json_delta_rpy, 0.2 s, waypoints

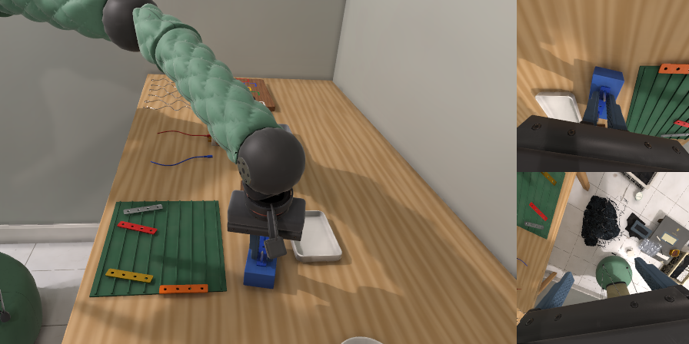R 641 17 268, 0 0 -100, 0 -100 0, 110. L 1049 322 44, -16 22 -96, -82 -58 0, 15. Camera 1376 -110 498, -55 68 -49, 74 66 8

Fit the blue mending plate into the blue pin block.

{"right": {"position": {"x": 0.2, "y": 0.0, "z": -0.1}, "rotation": {"roll": 0.0, "pitch": 0.1, "yaw": 0.0}}, "left": {"position": {"x": -0.5, "y": 0.1, "z": -1.0}, "grip": 0.25}}
